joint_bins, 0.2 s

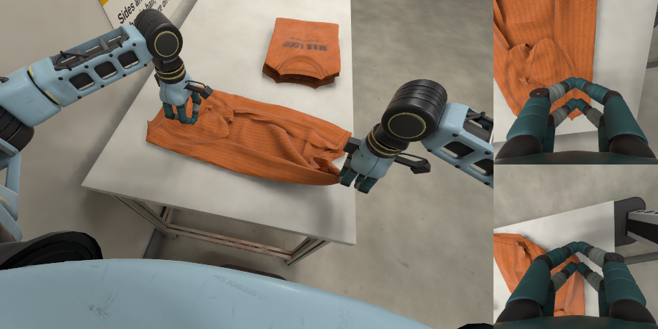R joints 62 54 -70 123 75 -96 -102, 391 -175 933, 0 0 -100, -98 21 0, 0, tips 19 -1 131, 19 8 132, -19 8 132, -19 -6 132. L joints 67 53 -68 99 77 -94 32, 488 253 936, 0 0 -100, -98 20 0, 0, tips 18 5 130, 19 -5 131, -19 -3 131, -19 6 131. Torso joints 716. Base. Head 12 60. Camera 119 14 1399, 48 10 -87, 20 -98 0

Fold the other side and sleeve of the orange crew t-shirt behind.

123 129 125 140 123 129 143 0 128 128 128 128 128 128 128 128 128 128 128 128 128 128 128 128 128 128 128 1 128 128 128 128 128 128 128 128 128 128 128 128 128 128 128 128 128 128
